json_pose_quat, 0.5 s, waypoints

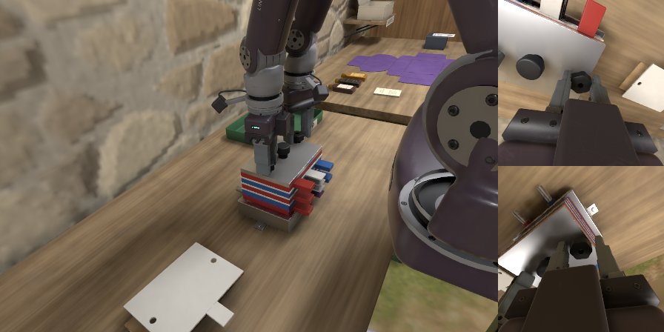R 394 -122 968, -1 0 -100, -40 -91 0, 44. L 393 22 968, -1 0 -100, -20 98 0, 32. Base. Camera 109 478 1324, 49 -67 -56, -83 -55 -6
{"right": {"position": [0.394, -0.122, 0.968], "rotation": [0.001, 0.978, -0.207, -0.005], "gripper": 0.044}, "left": {"position": [0.393, 0.022, 0.968], "rotation": [0.003, 0.101, -0.995, 0.000], "gripper": 0.032}, "base": [0.000, 0.000, 0.000]}

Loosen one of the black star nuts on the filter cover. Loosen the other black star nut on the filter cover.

{"right": {"rotation": [0.002, 0.946, 0.324, -0.005], "gripper": 0.000}, "left": {"position": [0.392, 0.023, 0.968], "rotation": [0.004, 0.599, -0.801, -0.004], "gripper": 0.000}}
